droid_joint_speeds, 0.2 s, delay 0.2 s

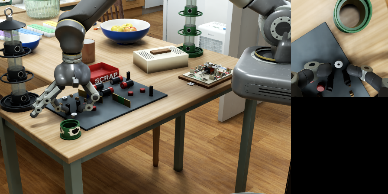R joints -12 50 14 86 -29 52 -15, 650 242 791, 4 2 -100, 83 56 4, 28, tips 0 -27 157, 30 124 157, 0 25 160, -30 125 157. Torso joints 702. Base. Camera -20 1280 1403, 34 -84 -42, -93 -37 1

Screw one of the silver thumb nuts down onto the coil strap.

[-0.01, 0.05, -0.01, -0.01, 0.00, -0.05, 0.02, 0.81, 0.000, 0.000, 0.000, 0.000, 0.000, 0.000, 0.000, 0.000, 0.000, 0.000, 0.000, 0.000, 0.000, 0.000, 0.000, 0.00]
